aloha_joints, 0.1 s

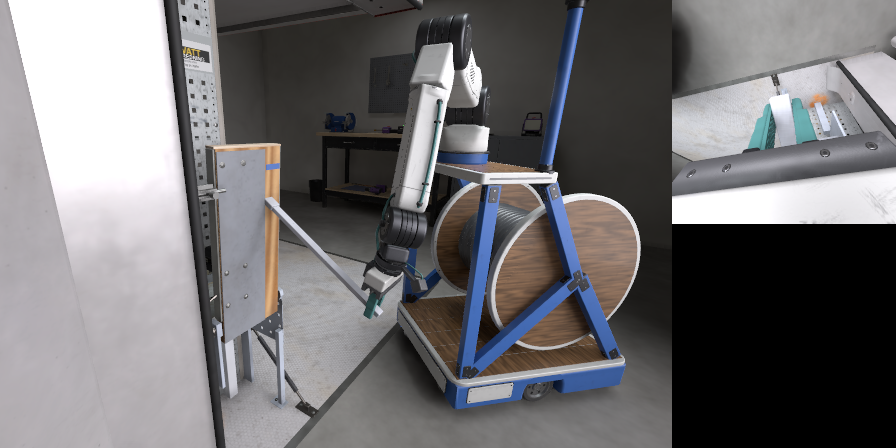R joints -50 70 88 -35 28 -53, 680 399 530, 19 -19 -96, 71 71 0, 22. Camera 891 1052 941, -18 -94 -28, -98 18 1
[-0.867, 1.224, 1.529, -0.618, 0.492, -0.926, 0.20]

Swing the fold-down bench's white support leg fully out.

[-0.881, 1.116, 1.601, -0.450, 0.491, -1.070, 0.00]
